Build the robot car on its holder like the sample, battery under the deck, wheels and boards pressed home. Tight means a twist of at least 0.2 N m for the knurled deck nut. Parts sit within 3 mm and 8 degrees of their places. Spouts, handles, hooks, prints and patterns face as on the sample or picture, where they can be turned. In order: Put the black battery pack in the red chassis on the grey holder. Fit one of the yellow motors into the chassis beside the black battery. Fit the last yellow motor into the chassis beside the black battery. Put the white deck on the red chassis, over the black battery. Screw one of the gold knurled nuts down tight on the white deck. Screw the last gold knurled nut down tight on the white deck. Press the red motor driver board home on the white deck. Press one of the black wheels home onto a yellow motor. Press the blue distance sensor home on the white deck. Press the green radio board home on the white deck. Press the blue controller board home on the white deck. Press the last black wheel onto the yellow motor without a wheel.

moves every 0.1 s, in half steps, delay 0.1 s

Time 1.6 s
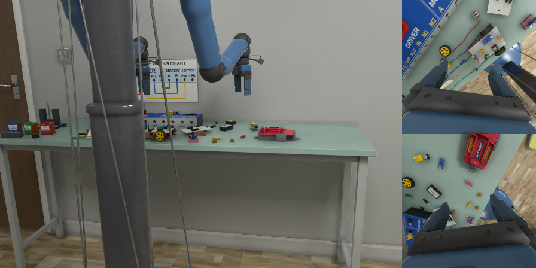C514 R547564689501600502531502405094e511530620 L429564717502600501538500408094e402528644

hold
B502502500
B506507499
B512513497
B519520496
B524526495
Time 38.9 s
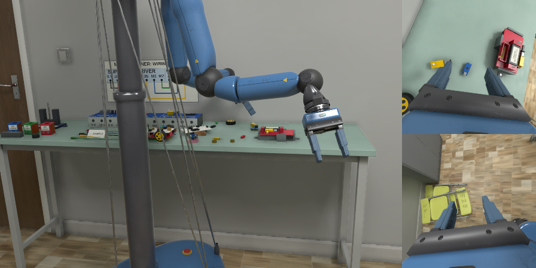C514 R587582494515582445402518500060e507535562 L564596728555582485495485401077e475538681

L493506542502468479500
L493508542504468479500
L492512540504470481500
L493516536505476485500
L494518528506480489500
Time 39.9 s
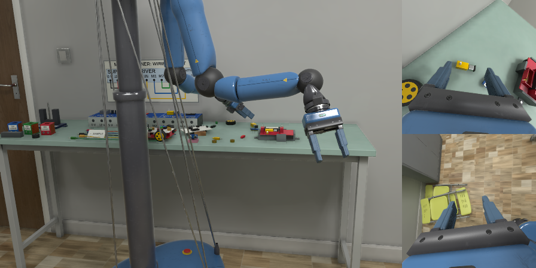C514 R587582494515582445402518500060e507535562 L561603743575565512528486405077e471538676

hold
hold
L500500500503500497500
L502500502509500494500
L504502501514500489500
L504504501519500486500
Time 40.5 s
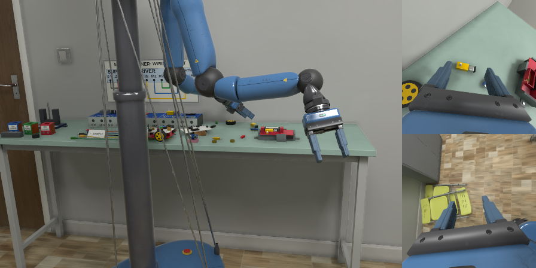C514 R587582494515582445402518500060e507535562 L562603743578561516528490404077e470538675

L502510500519500486500
L504514501516500486500
L507522503510498492500
L511530504507498496500
L511532504
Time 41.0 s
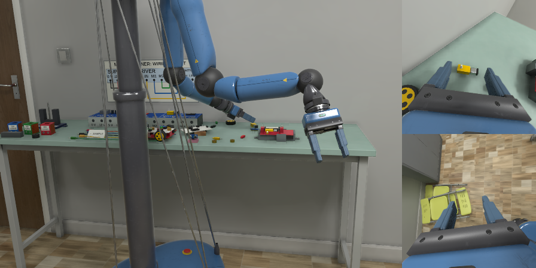C514 R587582494515582445402518500060e507535562 L564608743583551524528500404077e471538676

L511528504
L509522502
L507516503
L502510500
hold
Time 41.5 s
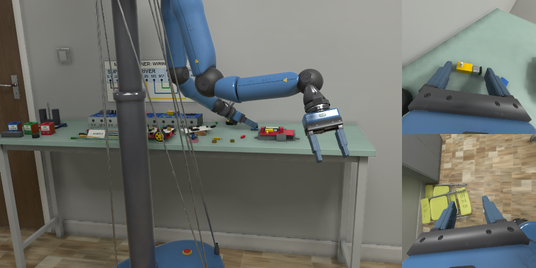C514 R587582494515582445402518500060e507535562 L566614744583550524528501404077e474538680

hold
L500500500500500500460
L500500500500500498460
L500500500500500498460
hold
L500500500500500500460
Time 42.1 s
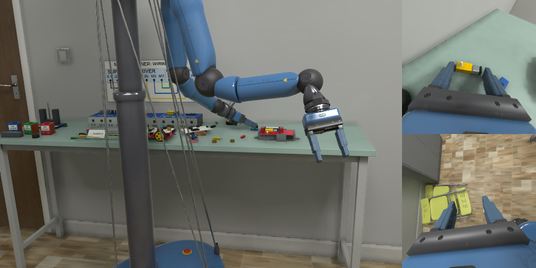C514 R587582494515582445402518500060e507535562 L566614744583550524528500404061e474538681

L500500500500500500490
L500500500500500500490
L500500500500500500490
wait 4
L500490500
L502480498498504502500
L507474486497512505500
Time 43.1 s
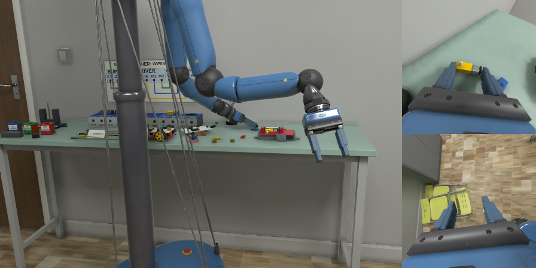C514 R587582494515582445402518500060e507535562 L566613744583550524527500404059e474538680

L511474475495520507500
L513476466494528511500
L516480460493532514500
L516482458493532514500
L516482458493534514500
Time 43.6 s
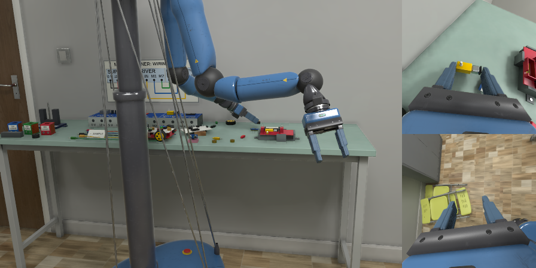C514 R587582494515582445402518500060e507535562 L569607735581559502505497400059e474538680

L516482460495534515500
L516484460495534515500
L516486458495534515500
L514486458495534515500
L514486460495534517500
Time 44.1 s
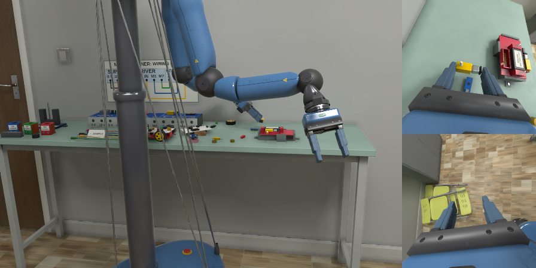C514 R587582494515582445402518500060e507535562 L573603724567570475474491404059e479538684

L512488461497534517500
L512488461497534517500
L512486461497534517500
L512486461499532516500
L512488461500532518500
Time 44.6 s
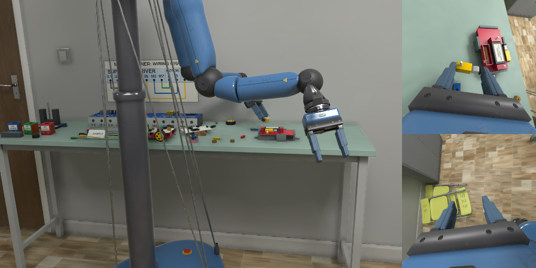C514 R587582494515582445402518500060e507535562 L577599713544578455447482417059e488536691

L512488461502534518500
L511490463502534518500
L511490463502532518500
L511490463504532518500
L511492465503532516500
